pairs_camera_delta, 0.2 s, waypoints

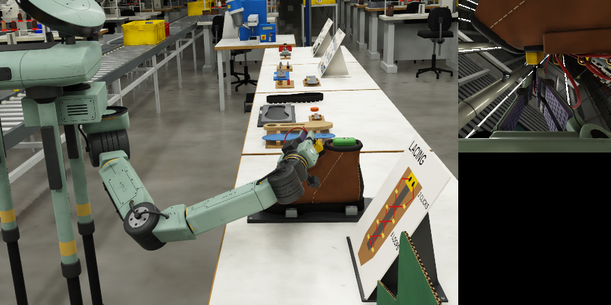R 209 -39 1546, 32 -46 83, -74 42 52, 4. Base. Camera 647, -5 -96 -29

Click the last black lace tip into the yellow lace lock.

position x=+6 y=+8 z=+2 rotation rx=-0.1 ry=+0.2 rz=+0.3 grip=-4 | base forward=+0 left=+0 turn_left=+0.0
